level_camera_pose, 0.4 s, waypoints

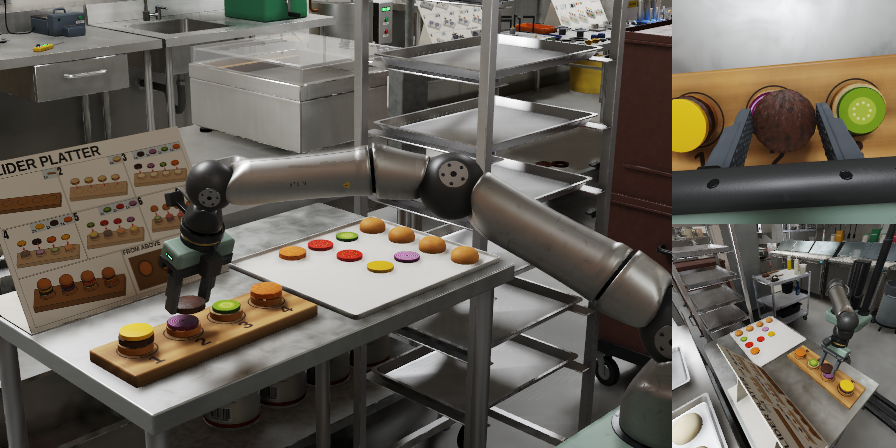R -243 649 1523, -24 94 24, 71 0 71, 55. Camera 725, 0 32 95, 100 0 0
R439662631476594524571500571055

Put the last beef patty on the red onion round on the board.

R437666629475594524571500571053
